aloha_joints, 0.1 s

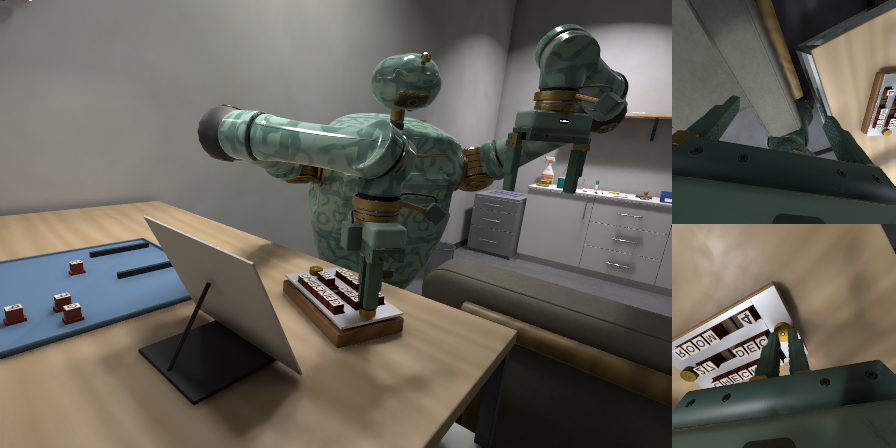R joints 122 34 -102 90 -111 105 -73, 586 -173 63, 1 -1 -100, 100 8 1, 12. L joints 143 32 -97 93 164 -124 106, 513 142 231, 0 0 -100, 0 -100 0, 110. Torso joints 163. Base. Camera 1079 -331 301, -95 20 -24, 19 98 6
[2.494, 0.552, -1.700, 1.632, 2.858, -2.159, 1.843, 1.00, 2.135, 0.587, -1.774, 1.576, -1.944, 1.831, -1.270, 0.11, 0.163, 0.000, 0.000, 0.000]

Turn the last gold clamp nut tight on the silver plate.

[2.493, 0.552, -1.700, 1.631, 2.857, -2.159, 1.843, 1.00, 2.166, 0.578, -1.820, 1.575, -1.903, 1.798, -1.755, 0.11, 0.163, 0.000, 0.000, 0.000]
